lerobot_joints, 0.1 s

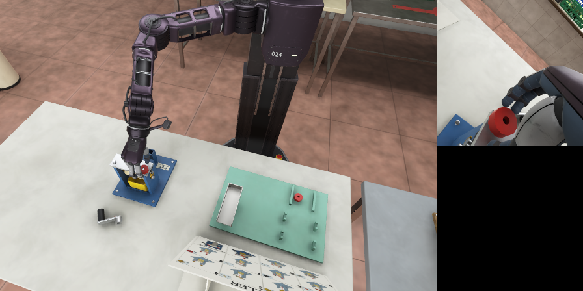R joints 93 69 -111 78 77 -37 30, 556 -438 170, 1 2 -100, 98 -19 0, 40, tips 12 13 104, 20 65 106, 5 66 105, -8 34 56, -18 33 50. Torso joints 760. Base. Camera 960 -182 860, -60 -3 -80, -9 100 3
{"j1.pos": 92.8, "j2.pos": 68.9, "j3.pos": -111.3, "j4.pos": 78.1, "j5.pos": 77.2, "j6.pos": -37.4, "j7.pos": 30.0, "grip.pos": 49, "thumb_x.pos": 12.5, "thumb_y.pos": 13.2, "thumb_z.pos": 104.2, "index_x.pos": 20.1, "index_y.pos": 65.4, "index_z.pos": 105.6, "middle_x.pos": 5.0, "middle_y.pos": 65.6, "middle_z.pos": 105.0, "ring_x.pos": -8.5, "ring_y.pos": 33.8, "ring_z.pos": 55.5, "little_x.pos": -18.2, "little_y.pos": 33.1, "little_z.pos": 49.7, "t1.pos": 760.1, "forward.pos": 0.0, "left.pos": 0.0, "turn_left.pos": 0.0}

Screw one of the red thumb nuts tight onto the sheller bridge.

{"j1.pos": 88.0, "j2.pos": 68.5, "j3.pos": -105.3, "j4.pos": 70.1, "j5.pos": 102.6, "j6.pos": -36.5, "j7.pos": -10.5, "grip.pos": 49, "thumb_x.pos": 12.4, "thumb_y.pos": 13.3, "thumb_z.pos": 104.2, "index_x.pos": 20.1, "index_y.pos": 65.4, "index_z.pos": 105.5, "middle_x.pos": 5.0, "middle_y.pos": 66.4, "middle_z.pos": 105.1, "ring_x.pos": -8.5, "ring_y.pos": 33.8, "ring_z.pos": 55.5, "little_x.pos": -18.0, "little_y.pos": 33.1, "little_z.pos": 49.8, "t1.pos": 760.0, "forward.pos": 0.0, "left.pos": 0.1, "turn_left.pos": 0.0}
